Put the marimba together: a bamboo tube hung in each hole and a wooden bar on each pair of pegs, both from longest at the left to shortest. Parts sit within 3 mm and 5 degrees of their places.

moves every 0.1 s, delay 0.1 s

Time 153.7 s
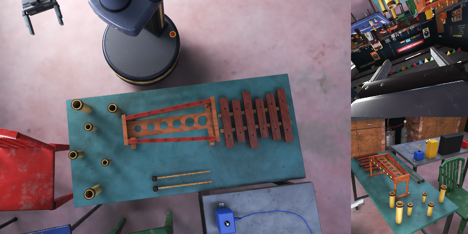C583 R379734363532507406595494532110e401657425

hold
B502501503
B506502512
B511504524
B516506536
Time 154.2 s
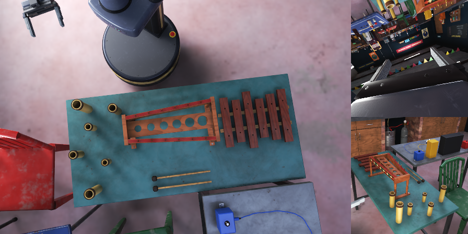C583 R380734360535507406594494534110e401657423

B521509546
B525511556
B529512565
B532513571
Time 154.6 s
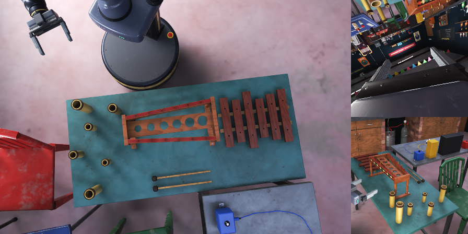C583 R392734342548507413588494548110e402657409

B533514574
B535516578
B535516578
B534515575
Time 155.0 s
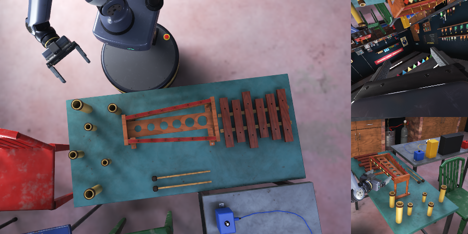C583 R413734318567507426575494566110e408657386

B532514572
B529513565
B526511557
B522509548
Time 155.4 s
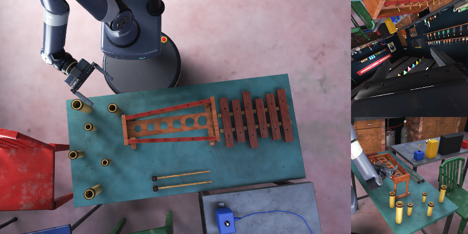C583 R438734300581507441559494580110e419657366

B518507540
B512505528
B506502515
hold
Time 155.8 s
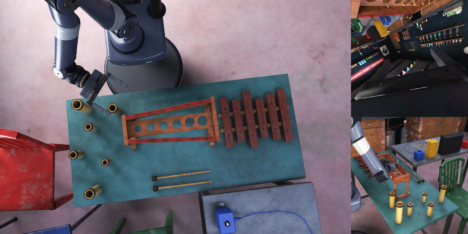C583 R452734293586507450550494586110e427657355

hold
hold
hold
R498500500497500505500
R496499500493499510496
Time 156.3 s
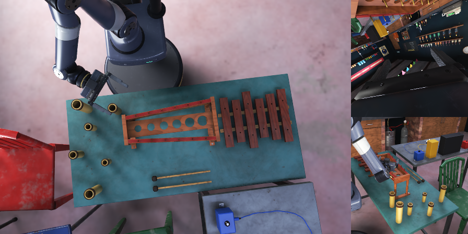C583 R452734294587507450550494586110e428657355

R494498501488498516500
R493498501485498520495
R490498500484498523500
R489498500485498523500
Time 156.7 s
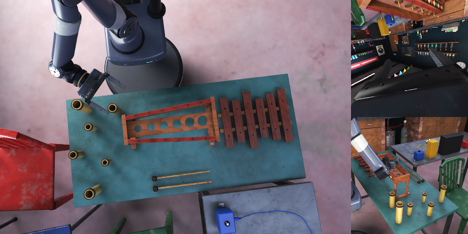C583 R449734294584520450546524586104e433654362

R487497500485497524500
R486497500485497524495
R485497499485497524500
R484497499486496525500
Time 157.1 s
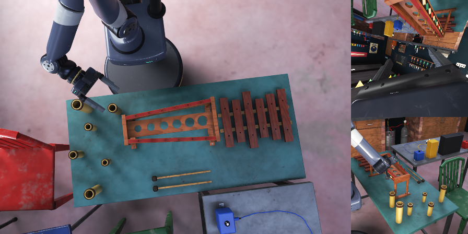C583 R443733294576537446527557578099e440652371

R482496499486496525500
R481495500487496525495
R480494500488495525500
R479494500488495525500
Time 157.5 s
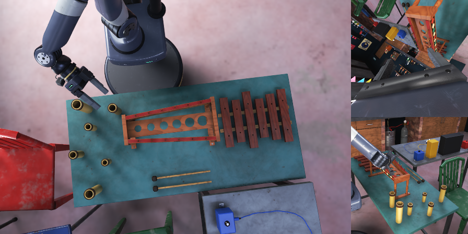C583 R436731293565550442501575566094e445652376

R478494499489495525500
R477493500490494526495
R475493500491494526500
R474492500491494527497
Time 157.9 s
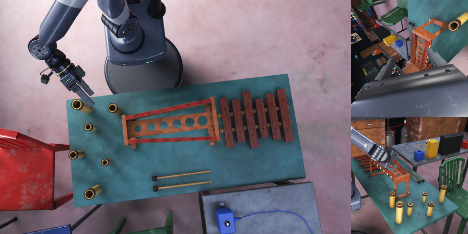C583 R427728293548561437466579551089e451652382

R473491501492494527500
R473490502493494527497
R471489502494493527500
R471489502496493527497
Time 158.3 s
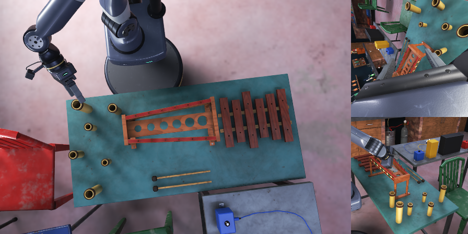C583 R415724294527568432432564536083e456652386

R471488502497493527500
R471486503497493527500
R471486504498493527500
R473485504499494526496
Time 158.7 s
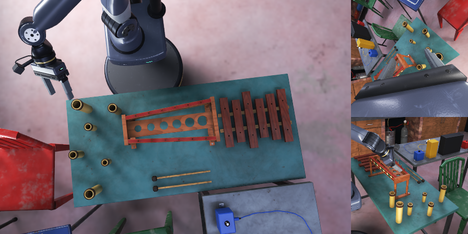C583 R402719295506571430408532524080e460653389

R478487504500495521500
R484491503500497515500
R491495501500499508500
hold
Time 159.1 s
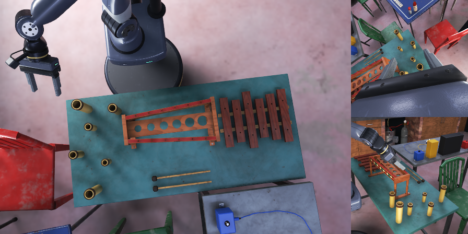C583 R393713296489570429401502517076e462654391

hold
hold
R500501500
R500504500e500504499
R500509500e500509499
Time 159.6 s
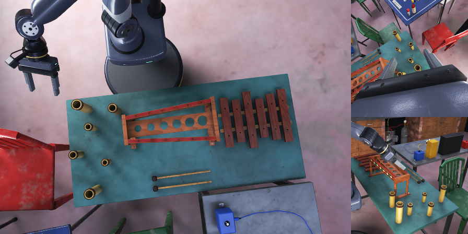C583 R392713296488569429401500517076e462654391

R500514500e500515499
R500518500e500519499
R500522500e499520499
R500525500e498520498
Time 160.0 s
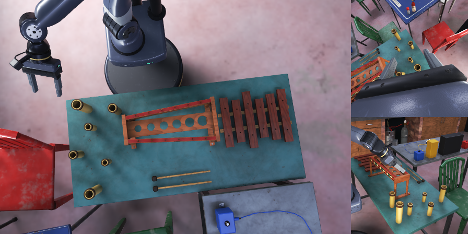C583 R392719296488569429401500517076e462659391

R499522500e499519499
R500520500e499520499
R500519500e500520500
R500521500e499520499
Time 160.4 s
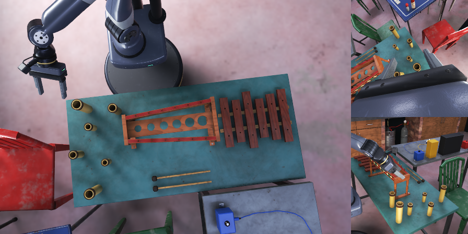C583 R392729296488569429401500517076e462668390

R500519500e499519499
R500518500e499519500
R500518499e500519500
R500519499e499519499
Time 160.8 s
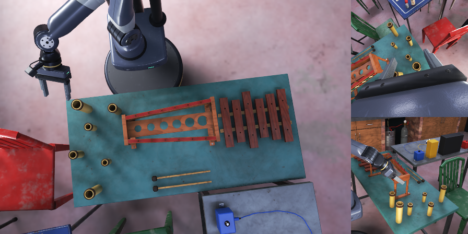C583 R392737296488569429401500517076e462676390

R499520500e499519499
R499519500e500519499
R500519500e500520500
R500520500e500520500
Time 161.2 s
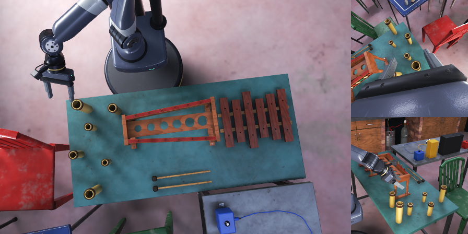C583 R392746296488569429401500517076e462685390

R500519500e500520500
R500518500e500520500
R500519500e500520500
R500520500e499520499
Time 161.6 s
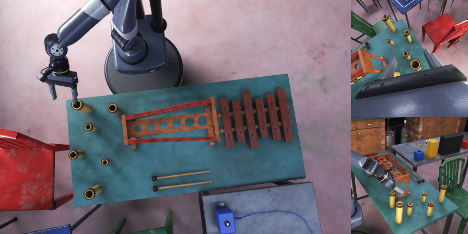C583 R392754296488569429401500517076e462693390

R500520500e499520499
R500518500e500519500
R500519500e500519499
R499519500e499520499
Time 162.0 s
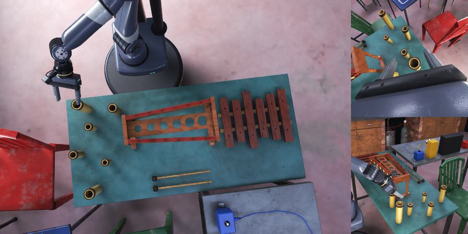C583 R392763296488569429401500517076e462702391

R499519500e499520499
R500519500e500520500
R500517500e500520500
R500512500e501519501
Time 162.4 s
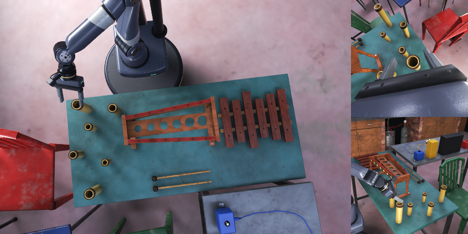C583 R392771296488569429401500517076e462711390

R500507500e500513500
R500503500
hold
hold
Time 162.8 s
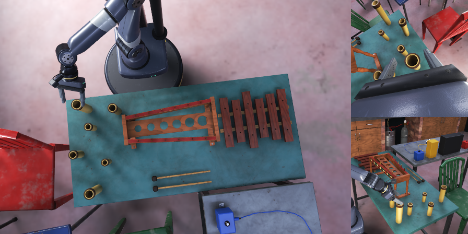C583 R392775296488569429401500517076e463716391

hold
R499508497500499500500
R498515496500499499500
R498518496
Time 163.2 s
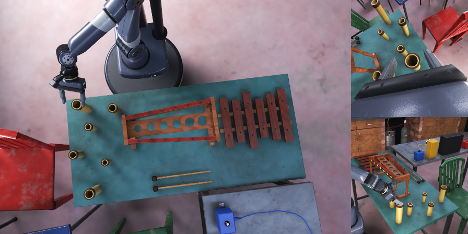C583 R392778295489569429401500516076e461715389

R499517498
R500515499
R500512500
hold
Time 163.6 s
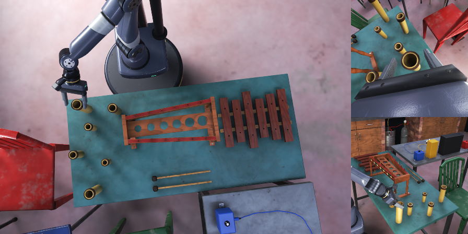C583 R392784295489569429401501516076e459715388

R500502500
hold
R500500500500500500460
R500500500500500500460
R500500500500500500460
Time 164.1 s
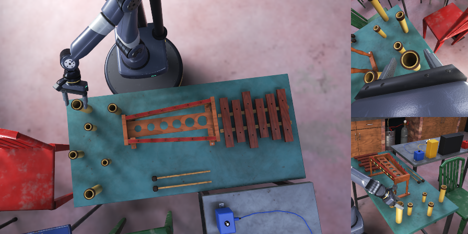C583 R392785295489569429401500516075e459715388

R500500500500500500460
R500500500500500500460
R500500500500500500490
R500500499500500500490
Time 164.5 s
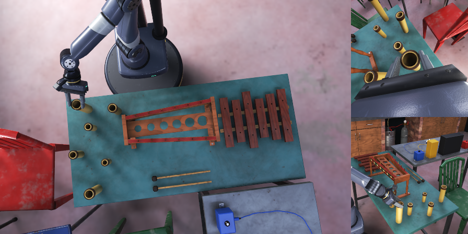C583 R392785295489569429401500516050e459715388

R499500499500500500490
R499500500
hold
hold
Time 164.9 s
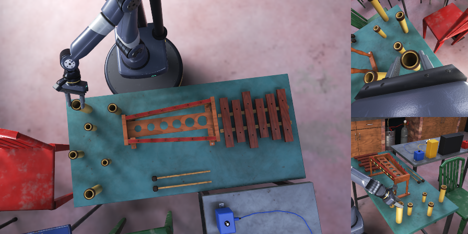C583 R392785295489569429401500516050e458715388

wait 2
R500491500
R500481500
R500467500
R500456499
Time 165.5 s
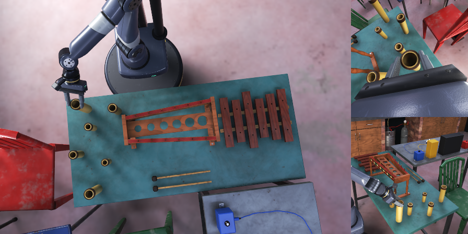C583 R392779295489569429401500516050e461715389

R500449500
R500446500
R501447499
R504447497500499500500
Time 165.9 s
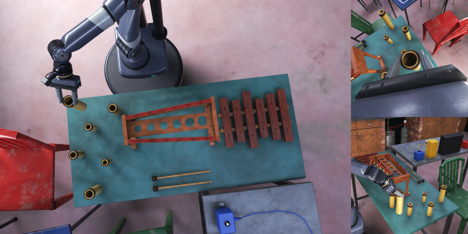C583 R392757295489570429401500516050e463716391

R511451494500497500500
R519454491499496500500
R529461487499494500500
R539469483500492500500
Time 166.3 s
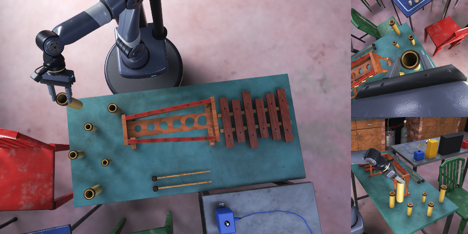C583 R397738293491570429401500512050e461716392

R545481480500491500500
R548489479499491499500
R551495478499490499500
R551499478500490500500
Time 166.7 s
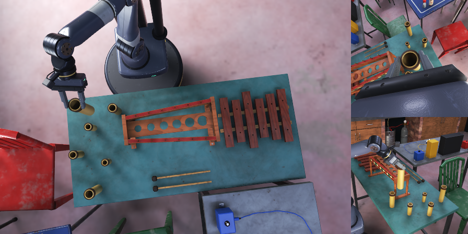C583 R416728285500570428400500500050e457716395

R551500478500490500500
R551500479500490500500
R552501479499490499500
R553501480499490499500
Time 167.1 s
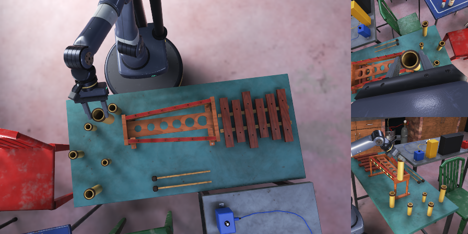C583 R438728276510570429401500486050e451715395

R553500483500489500500
R553500487500489500500
R554500491500489499500
R555501494500489499500
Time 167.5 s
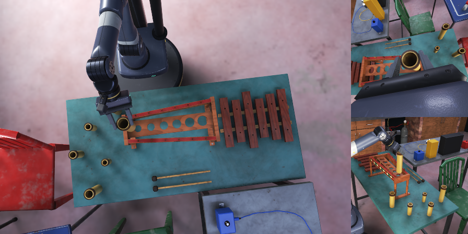C583 R465728269522570432405500469050e446714388

R555500498500488500500
R556501501500488500500
R555500505500488499500
R555500508500488499500
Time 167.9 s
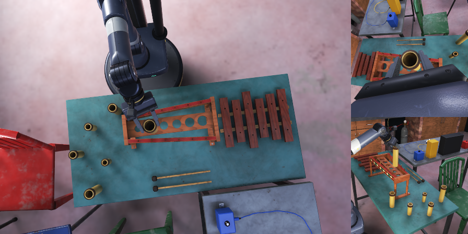C583 R486728268532570436410500456050e446714383

R556500510500488499500
R555501511500488500500
R554502511500488500500
R554503511500488499500
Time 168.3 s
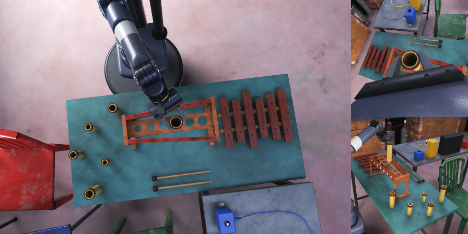C583 R513728273543570443421500439050e449714375

R551506510500489499500
R545510510500490500500
R532514507500493500500
R517515504500496499500
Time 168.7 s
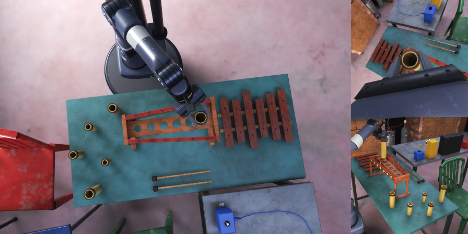C583 R534732278551570451431500428050e454714370

R506513502
R500508500
R498504500
R498502500
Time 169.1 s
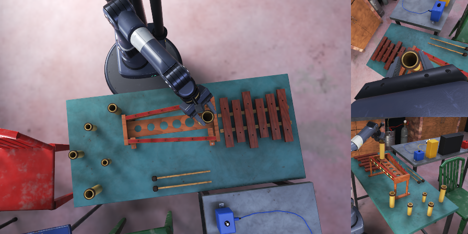C583 R537736278553570452432501426050e454714370

hold
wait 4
R499499501
hold
hold
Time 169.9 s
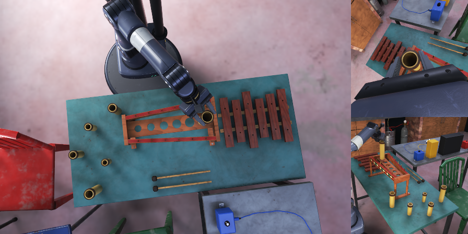C583 R537737279553570452432501426050e454714370

R498499500
hold
hold
R500502501
R501504501
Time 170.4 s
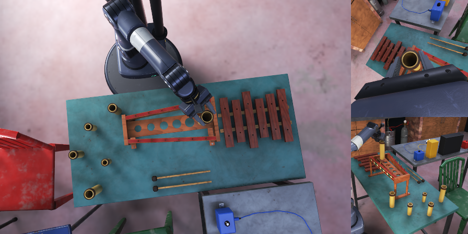C583 R537737278553570452432501426050e453714370

R501506501
R500506501
R499507501
R499510500
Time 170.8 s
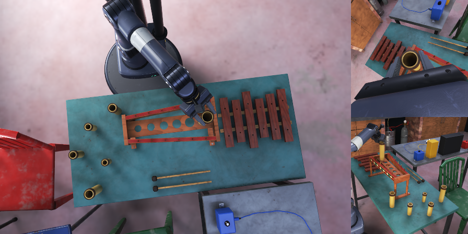C583 R538740279553570452432501427050e453714371

R499519500
R498530501
R498536501
R499540500
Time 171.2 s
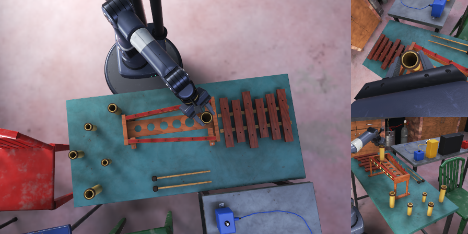C583 R537750279553570452432501426050e452714372

R499543500
R499542501
R498536501
R498529500
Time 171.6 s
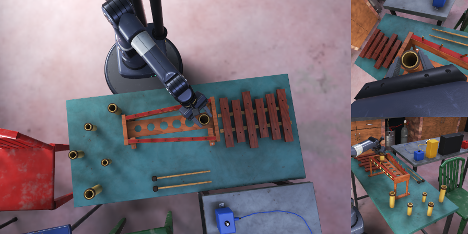C583 R537767279553570452432501427050e453714371

R499520500
R499511500
R499503501
hold
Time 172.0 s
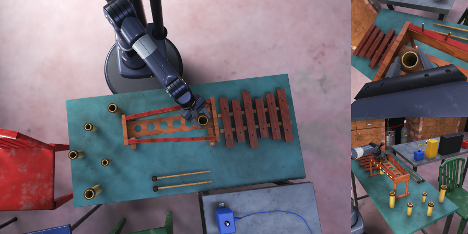C583 R537776279553570452432501427050e454714370

R499500501500500500500
hold
R499501500500500500514
R499501500500500500508
hold
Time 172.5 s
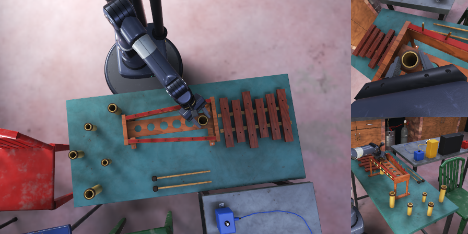C583 R537777279553570452432501427058e454714370

hold
R499498500
R499491500
R499483499500500500504
R495477498
